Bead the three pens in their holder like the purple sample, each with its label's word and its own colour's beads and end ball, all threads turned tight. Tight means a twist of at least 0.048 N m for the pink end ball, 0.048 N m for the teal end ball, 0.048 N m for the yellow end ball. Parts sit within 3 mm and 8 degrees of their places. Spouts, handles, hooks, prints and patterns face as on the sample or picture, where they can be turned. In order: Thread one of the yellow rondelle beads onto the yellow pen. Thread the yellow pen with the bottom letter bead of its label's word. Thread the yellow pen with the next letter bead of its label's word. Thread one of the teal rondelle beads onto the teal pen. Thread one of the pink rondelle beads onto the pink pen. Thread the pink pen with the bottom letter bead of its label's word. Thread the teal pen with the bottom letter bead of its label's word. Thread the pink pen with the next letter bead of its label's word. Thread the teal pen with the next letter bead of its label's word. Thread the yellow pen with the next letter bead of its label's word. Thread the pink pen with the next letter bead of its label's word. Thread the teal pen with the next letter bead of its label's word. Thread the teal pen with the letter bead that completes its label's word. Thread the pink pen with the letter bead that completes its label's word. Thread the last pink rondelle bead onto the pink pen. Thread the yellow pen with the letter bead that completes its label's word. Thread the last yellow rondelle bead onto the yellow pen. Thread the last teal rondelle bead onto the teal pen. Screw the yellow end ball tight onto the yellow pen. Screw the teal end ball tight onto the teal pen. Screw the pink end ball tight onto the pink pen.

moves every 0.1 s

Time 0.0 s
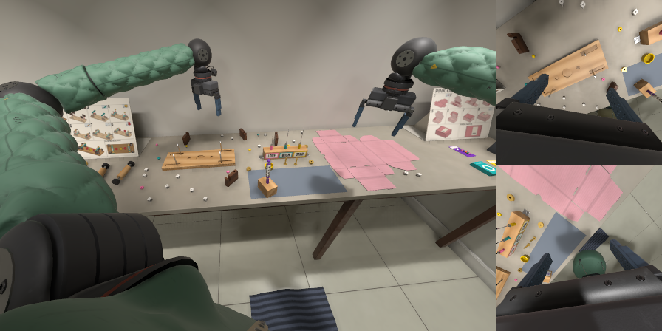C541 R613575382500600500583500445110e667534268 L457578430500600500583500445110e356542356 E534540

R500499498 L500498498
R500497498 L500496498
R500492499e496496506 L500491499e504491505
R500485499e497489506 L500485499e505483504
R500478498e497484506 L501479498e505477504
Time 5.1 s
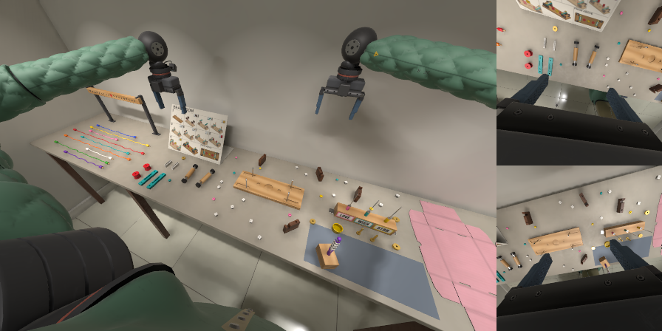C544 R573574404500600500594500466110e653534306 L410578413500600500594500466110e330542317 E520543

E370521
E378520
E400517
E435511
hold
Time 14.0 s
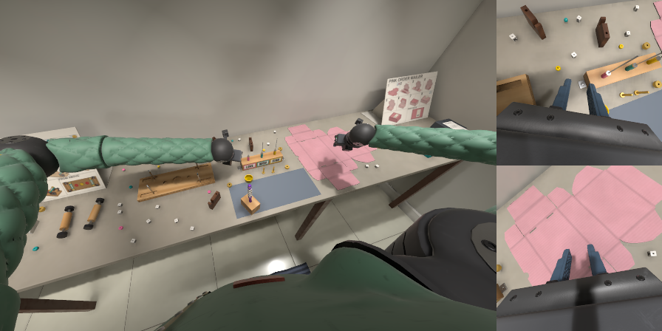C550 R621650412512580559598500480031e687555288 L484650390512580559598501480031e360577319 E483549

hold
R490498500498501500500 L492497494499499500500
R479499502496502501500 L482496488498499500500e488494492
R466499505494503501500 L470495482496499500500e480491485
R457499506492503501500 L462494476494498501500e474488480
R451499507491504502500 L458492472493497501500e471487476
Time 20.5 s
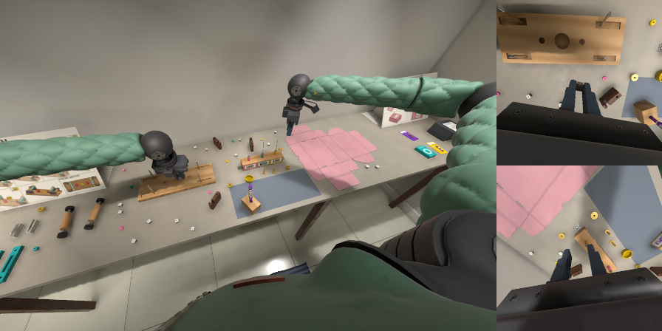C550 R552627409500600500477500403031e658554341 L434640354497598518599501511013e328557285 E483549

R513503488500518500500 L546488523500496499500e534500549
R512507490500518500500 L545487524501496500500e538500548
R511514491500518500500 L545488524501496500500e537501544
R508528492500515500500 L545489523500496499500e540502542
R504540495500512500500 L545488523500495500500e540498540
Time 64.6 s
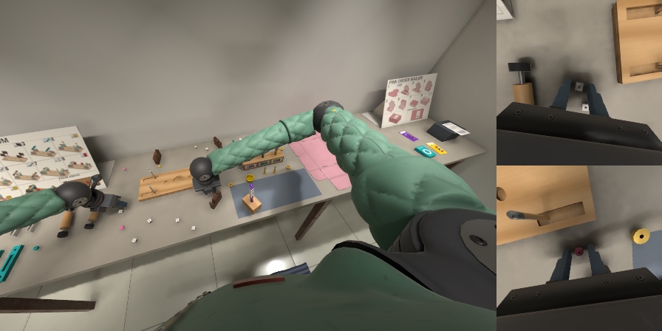C550 R457675356496599515596500529031e577587380 L358674339502594533600500494031e310563219 E483549

R501498500 L501498499
R501499500500500501478 L501498499500500500478
hold
hold
hold
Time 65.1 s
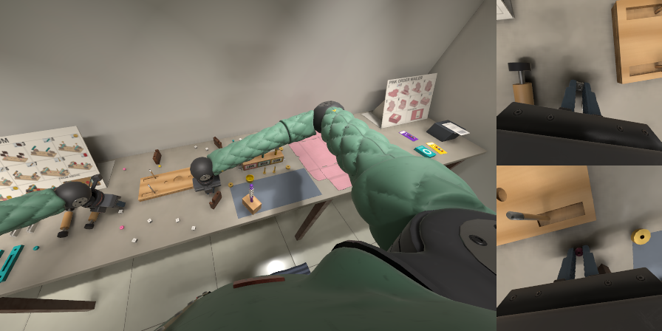C550 R457675356495599515596500529015e577587380 L358674339502594533600500494013e309563219 E483549

R501497499 L501497499
R501488499 L501489499500499500500
R501477499500500500494 L501479499500498500495e500494502
R502463499 L501466499500497501500e499488498
R503452500 L502456500500497501500
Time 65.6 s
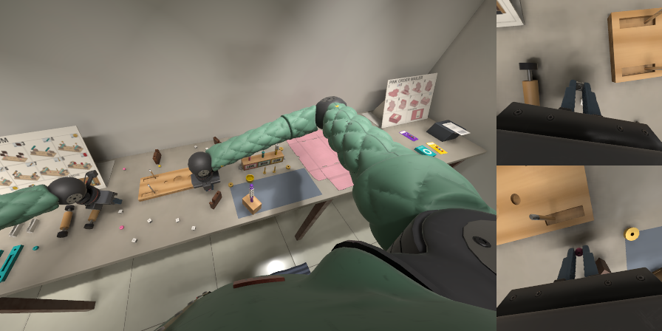C550 R457665356495599515596500529015e579582381 L358666339501594533600500497013e309560216 E483549

R507449506 L506452501500497500500
R514452511 L512452505500496500500
R525463521 L523460512500495500500
R535473530 L535469518499494500500
R539480534500499500500 L541477521499494500500e502495545
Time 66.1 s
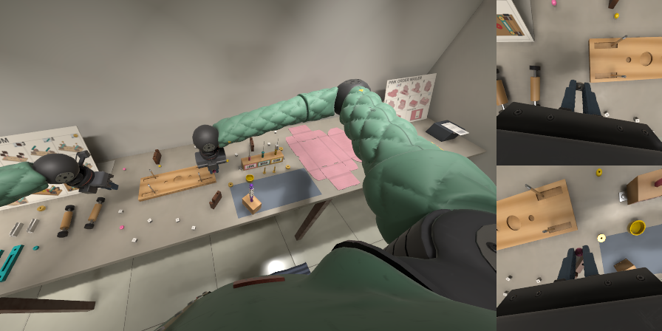C550 R467643366495599515596500529015e593568381 L368644344498595532600500505013e309556221 E483549

R540481534 L543480522500494500500e504493549
R539481533 L542481521500493500500e507495551
R538482532 L541481521500493500500e508496551
R538482533 L542482520501493500500e511497552
R539481534 L543481521501492500500e514497554
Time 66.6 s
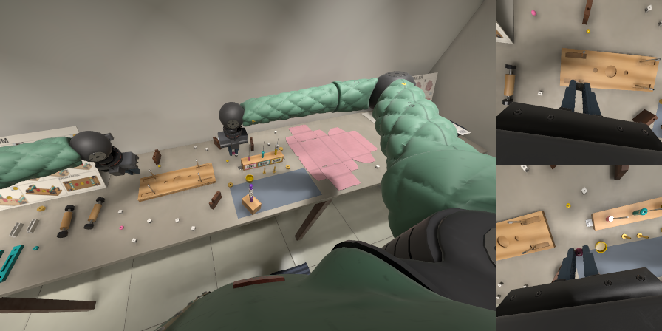C550 R488634384495599515595500530015e616560373 L390634355494595532598500518013e312552245 E483549

R539482533 L542481521500492500500e516496554
R535486529500499500500 L537484518500493500500e516496548
R526493521 L528487514500495500500e514495537
R515501512 L519491509500497500500
R507503504 L509496503
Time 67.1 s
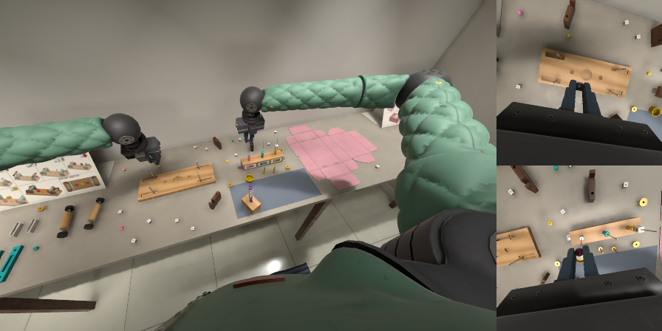C550 R503629397495599515595501531015e629557365 L407626364490595531595500530013e318549266 E483549

hold
R499499498 L499499498
hold
hold
hold
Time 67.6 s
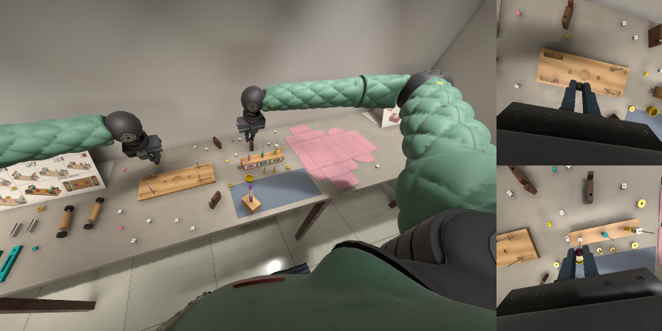C550 R504629398495599515595500531015e630557365 L408626365490595531595500530013e319549267 E483549

R500499499 L500499499500499500500
R499499498 L499499498
hold
hold
hold
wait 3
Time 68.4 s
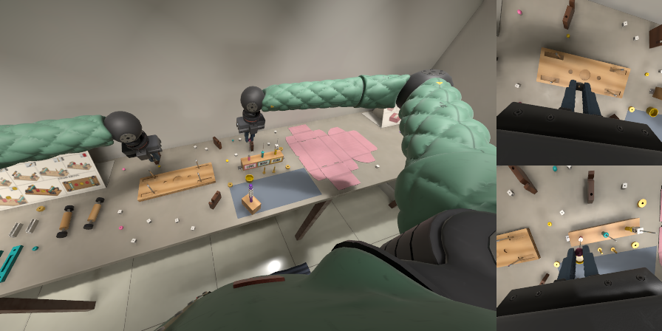C550 R503629398495599515595500530015e629557365 L407626365490595531595500531013e319549267 E483549

R500500499
R500502499
R500504499
R501504499
R501504499
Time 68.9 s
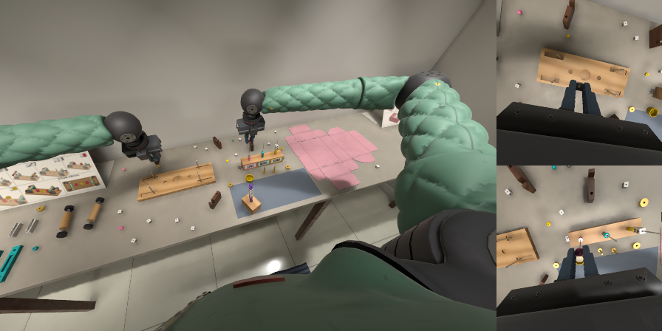C550 R504631398495599515595500530015e629558365 L407626365490595531595500531013e319549267 E483549

R500504499
R500504499
R500504499
R500504499
R500504499
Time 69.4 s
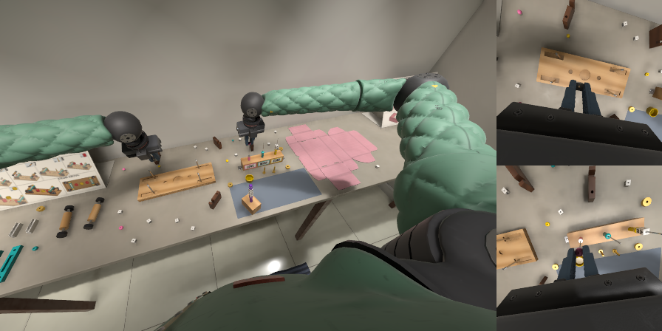C550 R503634398495599515595500531015e629559365 L407626365490595531595500531013e319549267 E483549

R501504499
R501503499
hold
hold
R500498499
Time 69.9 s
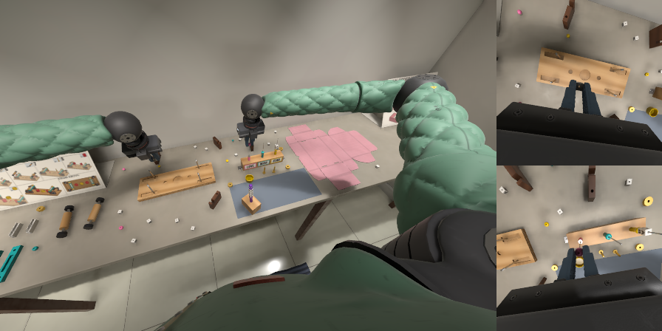C550 R504636398495599515595500531015e629560365 L407626365490595531595500531013e319549267 E483549

hold
R500498499
R500498499
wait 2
R500506499e492501504
R500515499
R501522499
R501527499
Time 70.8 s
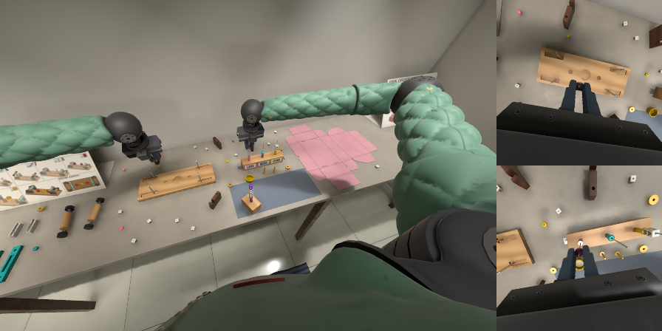C550 R503642398495599515595500530015e628562366 L407626365490595531595500531013e319549267 E483549

R501527499
R501524498
R500517499
R500511499500500499517 L502499499
R500505499 L510499502
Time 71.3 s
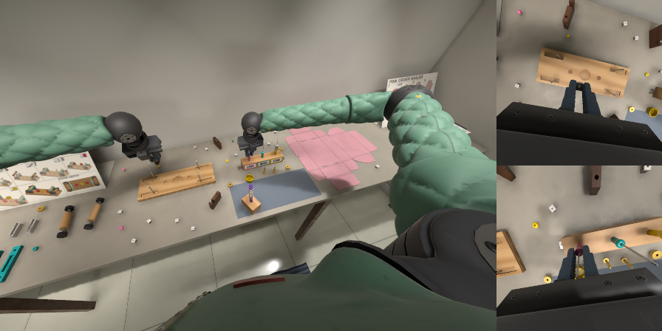C550 R503654398495599515595500530016e626567366 L408626365490595531595500531013e319549267 E483549

L520499506
R501499499 L534498511
R501497499 L545498515e525501547
R501488499e497496502 L550498517e529500549
R501477499e499489502 L551498517e531503550
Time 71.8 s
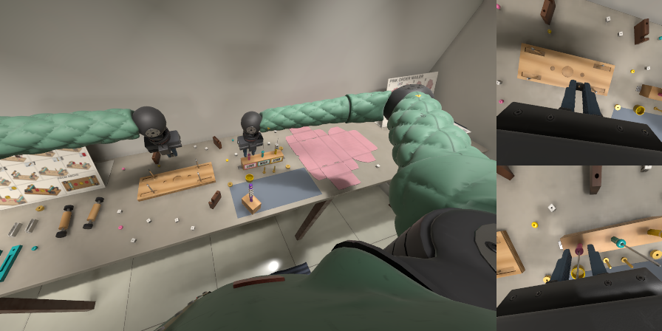C550 R503652397496599515595500531032e626566366 L426626371490595531595500531013e329549286 E483549

R500462499e500485501 L551498516e535503547
R500454498e501483501 L551500515e536505546
R501447501e501479501 L551498515e538505545
R503450505499501500500 L550498516
R513473518498503499500 L549499516e539507538
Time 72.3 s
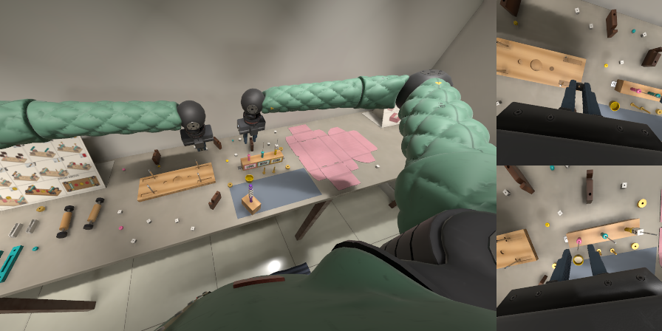C550 R504629399495599515595500530032e629556365 L454626381490595531595501531013e349550310 E483549

R523496533497504499500 L550499516e541506537
R528513539496505499500 L551499517e543505535
R529520539496505499500 L551498517e544506533
R528522537496504499500 L550498516e544507530
R527520538496504499500 L550497515e547505529
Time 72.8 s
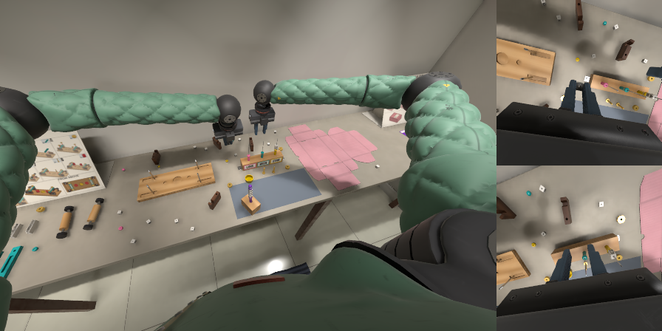C550 R518636419498600507598500522032e633558362 L482627390490595530595501531013e372552328 E483549

R526521537496504499500 L547498514e545506525
R526523536497504499500e493508504 L543498514e543508522
R523531531498504499500e487515507 L531502510e532509515
R518538526498503499500 L519505505
R510544515498502499500 L507505501
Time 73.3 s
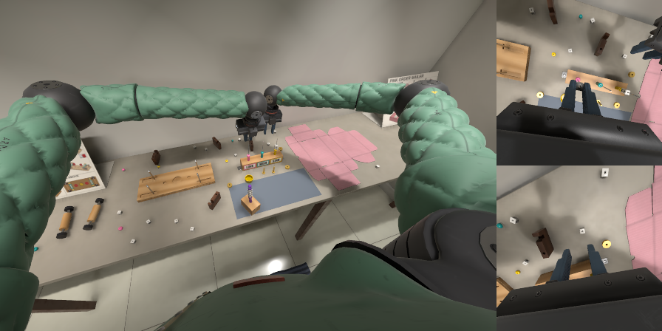C550 R531652437500600500599500515032e629564363 L502628397490595531595501531013e390554337 E483549

R505544506500502499500
R501536501
R500523499
R500510499
hold
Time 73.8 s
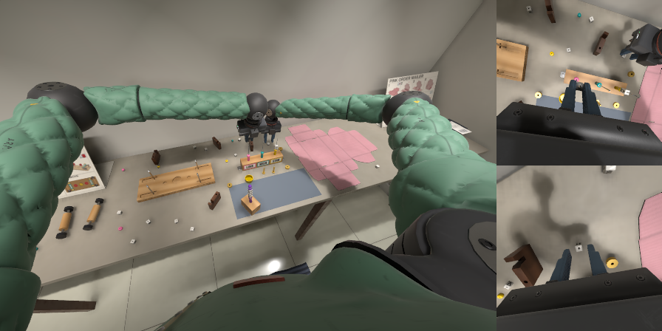C550 R533669439500600500599500513032e627571364 L503629397490595531595500531013e391554337 E483549

hold
hold
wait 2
R499498498 L498498499
hold
R499498499
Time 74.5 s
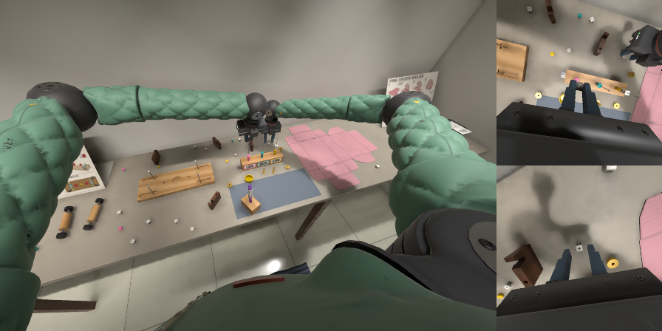C550 R533669439500600500599500513032e627571364 L502629397490595531595500531013e391554337 E483549

hold
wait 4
R500500498500501500500 L500499498
R500502498500502500500 L500502498500501500500
R500503499500502500500 L500504499
R499503499500502500500 L499504499500501500500
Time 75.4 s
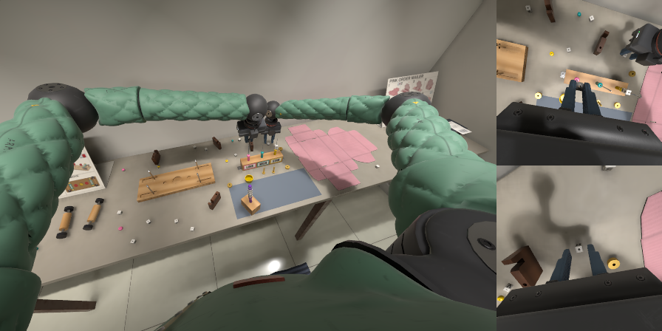C550 R533670439500600500599500511032e626572364 L502630397490595531595500530013e391555338 E483549

R499503499 L499504499
R499503499500501500500 L500504498501501499500
R499502499 L500504498
R500502498 L499503499
R500502498 L500504499
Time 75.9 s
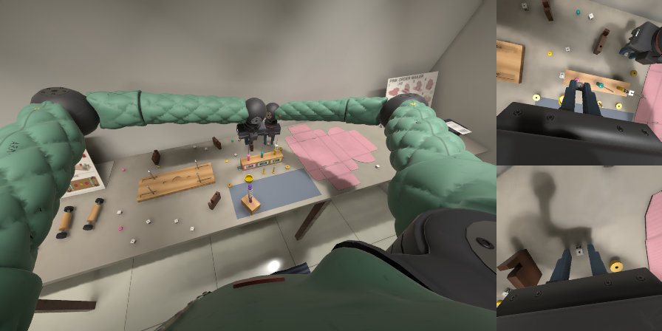C550 R533673439500600500600500509032e626573364 L502633397491594532596500529013e390557337 E483549

R500502499 L500504498
R499502499 L500504498
R499502499 L499504499
R499501499
hold
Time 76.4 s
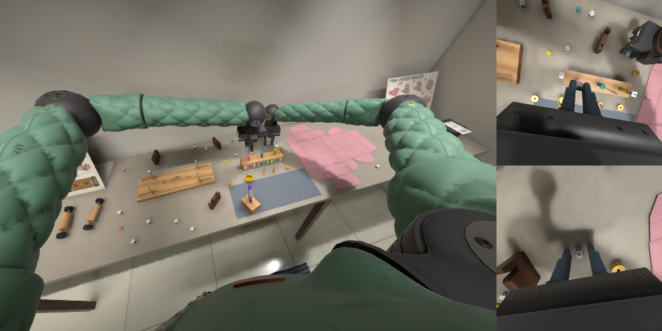C550 R533675439500600500600500509032e625574364 L502636397491595531596499529013e390559337 E483549

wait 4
L500498499
hold
hold
L500500498
L500505498
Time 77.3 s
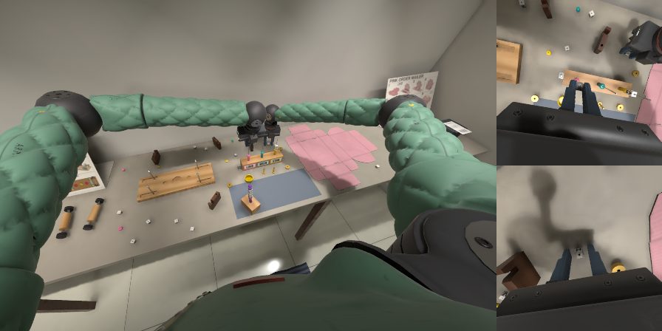C550 R533675439500600500600500509032e625574364 L503636397491595531596499529013e391559337 E483549

L500512498e506508502
L499519499
L499523499
L499523499500500500500
L499521499
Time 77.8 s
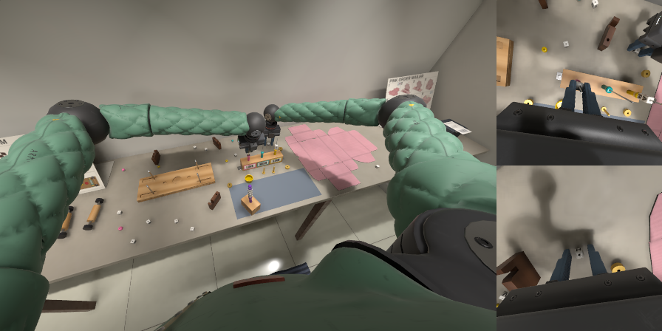C550 R533675439500600500600500509032e625574364 L502648397491595531596500528013e392565337 E483549

L499515499
L499510498500500500518
Le506504502
hold
L500498499
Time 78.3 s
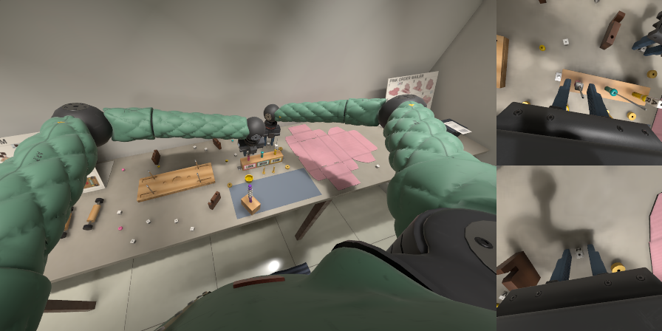C550 R533675439500600500600500510032e625574364 L502652397491595531596500529031e393567337 E483549

L500498498
L499489499
R500498499500500500478 L499477499
L499463498e501482502
L499453498500501500500
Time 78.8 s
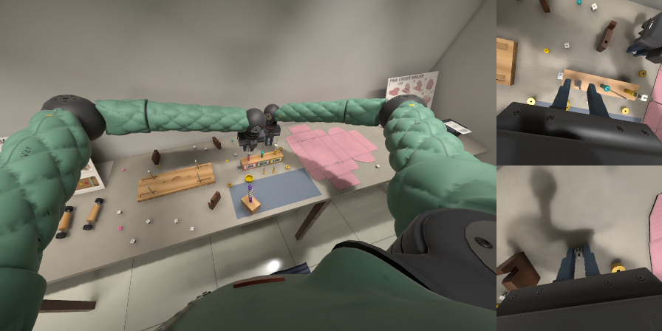C550 R533675439500600500600500509014e625574364 L502640397491594531596500528031e392562337 E483549

L498451501499504500500
R499498498500500500495 L496455503498507500500
L494474506496511500500
R499497499500500500495 L491491509495516499500e495498498
R500490499e494497504 L490501510495518499500
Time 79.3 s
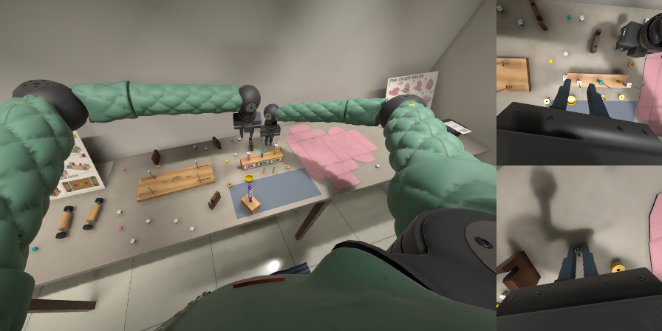C550 R533674439500600499600500509013e625574364 L499625401498596526600500507031e387552336 E483549

R500480499 L490504509495518499500
R499467499 L490506508495517500500
R499458498500499500500 L489507508495517501500
R499452496500498500500 L489507509495518501500
R497451491500498500500 L489507510495518501500
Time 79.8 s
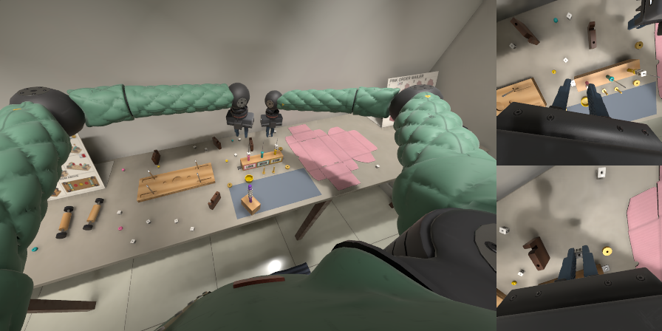C550 R533655438500600500599500511013e629566363 L494630406504599516596500474031e383555334 E483549

R493456480500497500500 L488508511494518502500
R490462470500496500500 L487508511494517502500
R487470464500495499500e503488499 L487509510495517502500
R486473459499494499500 L486511511495518503500
R485475458499494500500 L487515511495517504500e515509506
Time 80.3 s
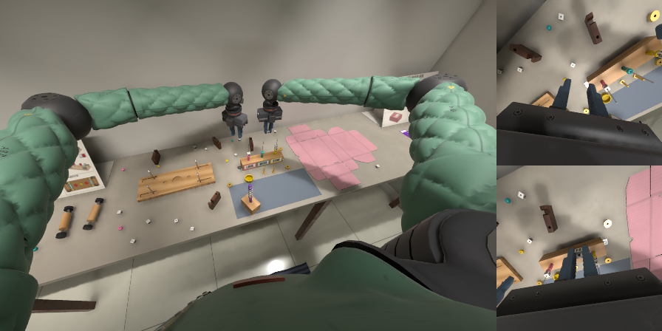C550 R527636421500600500598500520013e635558360 L487636413503600504582500443031e385559335 E483549

R485476458499494500500 L488523510496516504500e516512506
R487478461500494500500 L492535506498513503500e516523505
R488480464500494500500 L495547502499510501500e514530503
R490490474499496500500 L498550499500507500500e514533502
R493499484499498500500 L499547499501505500500e515531502
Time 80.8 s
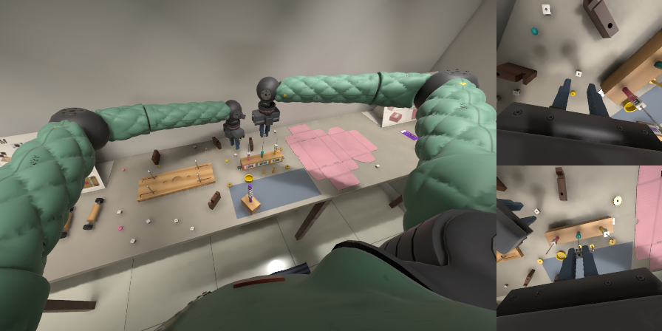C550 R520628403500600500596500530013e637555359 L484660416500600500569500427031e390569336 E483549

R497502493 L500535500501504500500e514524502
R500500497 L500524499
L500510498
L499501498
hold
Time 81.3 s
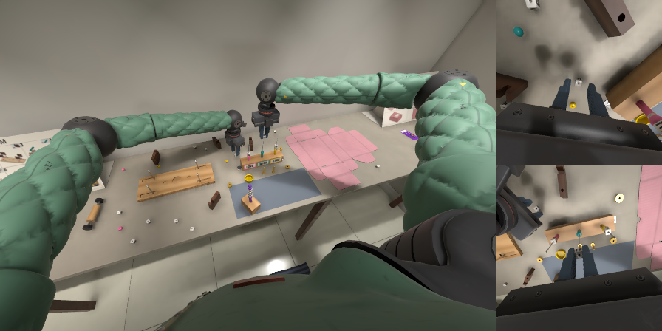C550 R520629402500600500595500530013e637555358 L484669416500600500567500426031e392576336 E483549

L499498499500500500500
hold
hold
hold
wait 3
R499501499 L499501499500501500500
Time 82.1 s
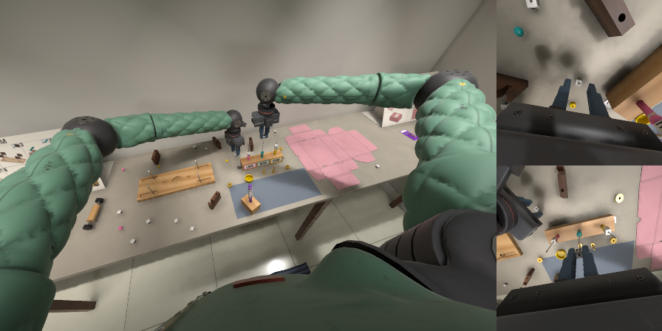C550 R520629402500600500595500530013e637555358 L484669416500600500567500426031e392576336 E483549

R499503499 L499503499
R499504499 L499504498
R499504498 L499503498
R499504498501501500500 L499503498
R500504498 L500502499
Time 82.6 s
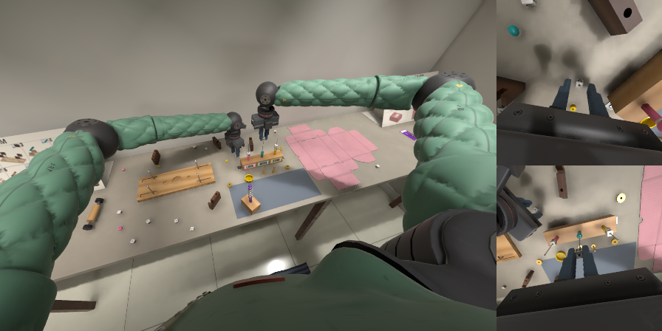C550 R520632402500600500596500529013e637556358 L484672416500600500566500425031e392577336 E483549

R500504498 L500502499500501500500
R499504499 L499502499
R499504499 L499503498
R499504499 L499503498
R499504499 L500502499
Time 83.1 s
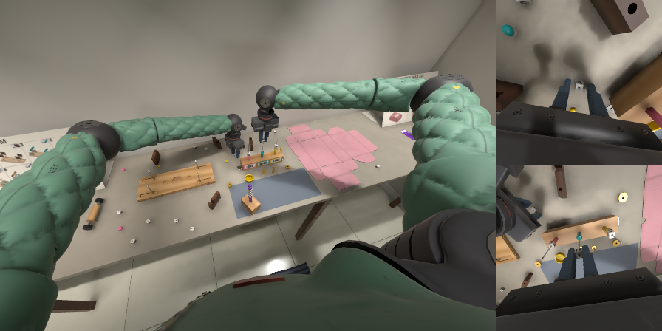C550 R520635402500600500596500529013e637557359 L484674416500600500566500425031e393579336 E483549

R500503498 L500501499
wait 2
R499498499
hold
R499502499
R499512499
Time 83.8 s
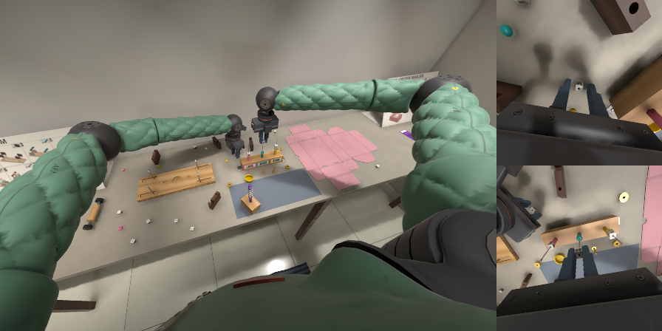C550 R520637402500600500596500529013e637558359 L484674416500600500566500425031e393579336 E483549

R499522499
R499529499
R500529499
R500522498e491508505
R499513498500500500518e494504504
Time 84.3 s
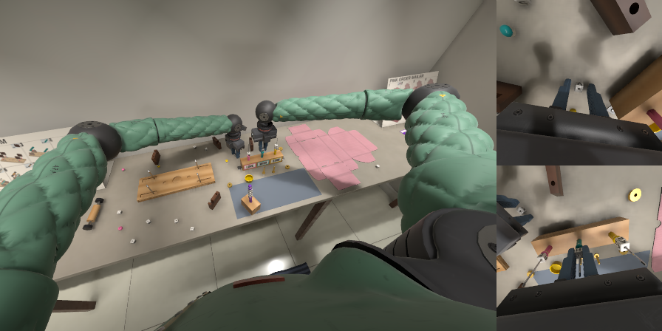C550 R520651402500600500596500529013e635564359 L484675416500600500566500425031e393579336 E483549

Re493505504
R499500499
hold
R500495499 L499499499500500500478
R500486498
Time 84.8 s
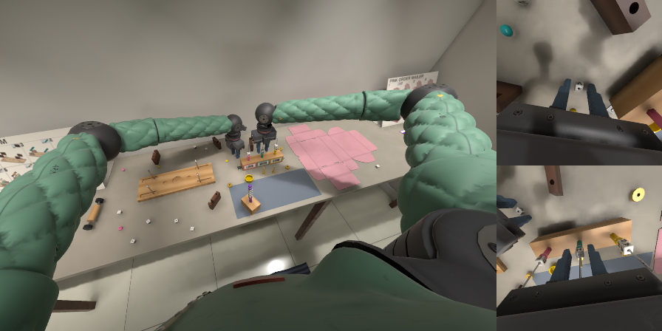C550 R520652402500600500596500529031e635564360 L484675416500600500566500425031e393579336 E483549

R499473498
R499460499
R499452501
R500449504501502500500e500482501
R501455511502506500500 L500495499500500500495
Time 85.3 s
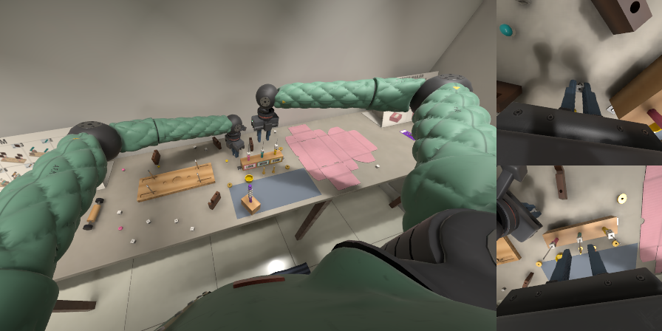C550 R520631403500600501596500528031e637556359 L484675416500600500566500425014e393579336 E483549

R504471523504512501500 L500486499
R506488532506515501500 L500475499501499500500e502490503
R506496536507517501500 L499462499500497500500e498483502
R505499535507517500500 L499452499500496500500e499481503
R506500534507517500500 L500448499500495500500e500479503
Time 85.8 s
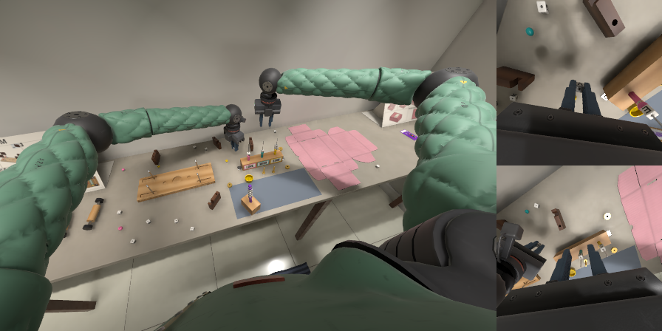C550 R523624421500599511600500500031e636553359 L484659416500600500568500427013e390570336 E483549

R507500534507517499500 L501449497500494500500e501479503
R507501534507517499500 L503452495500491500500e502480503
R506500534507516499500 L505460492500487500500e502484502
R507500534507516498500 L508472489499485500500e506493503
R507500533507516497500 L511483488499483499500e507497503
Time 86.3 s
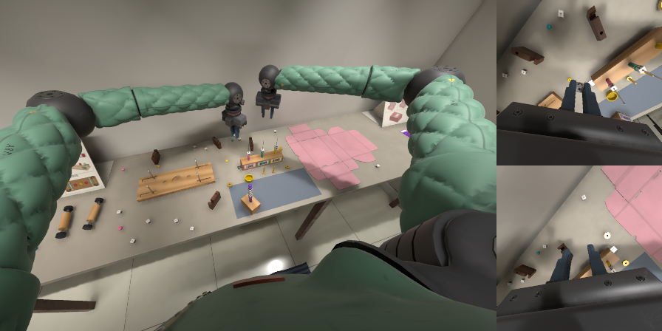C550 R528625441507597522595500468031e631554363 L486636413500600500582500443013e388558336 E483549

R506500531506516497500 L512489487500482499500
R506501527505514498500 L511491486500483500500
R504499520504510498500 L511491486500483500500
R503498512503506498500 L511492487500482500500
R501498504502503499500 L510492488500482500500
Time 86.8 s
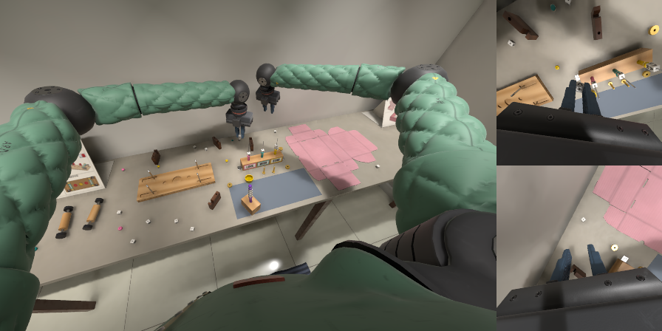C550 R531626454517595527585499448031e624554366 L493632406500600500596500474013e389556336 E483549

L510492488500483500500
L510492488500482500500e509499504
Re491501505 L510492488500483500500
L510492488500483500500
R499497499 L509493489500483500500
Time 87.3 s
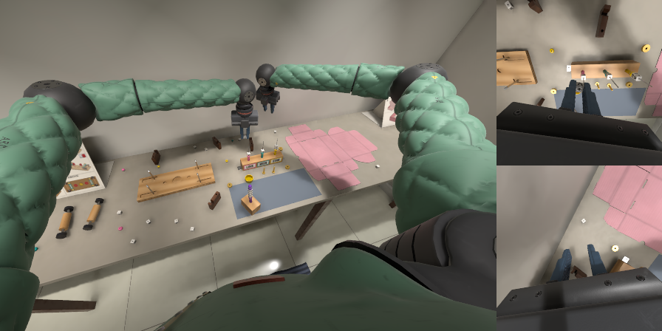C550 R531626454517595528585500447031e624554367 L499629400500600500600500507013e390553337 E483549

L508495489500484500500
L507495491500486499500
L505501493500489499500
L503504495500494500500
L501502497
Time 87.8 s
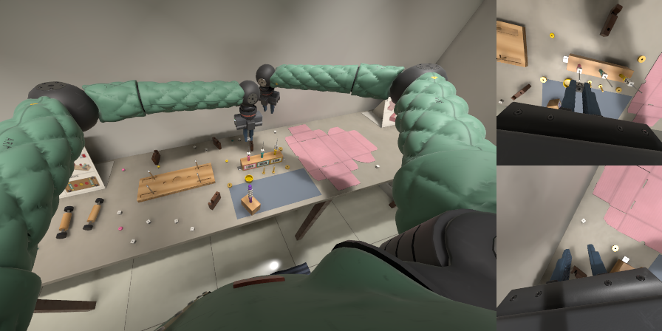C550 R531627454517595527585500447031e624554367 L502629397500600500596500529013e392554338 E483549

L500499498500499500500
hold
L499498499
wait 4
L499499498
L499501498
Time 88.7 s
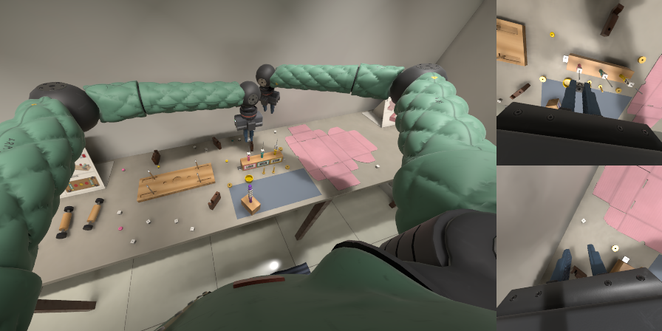C550 R531627454517595527585500447031e624554367 L502629397500600500595500530013e392554338 E483549

L500504499501501500500
L500504499
L500504498500501500500
L499504498
L499504499
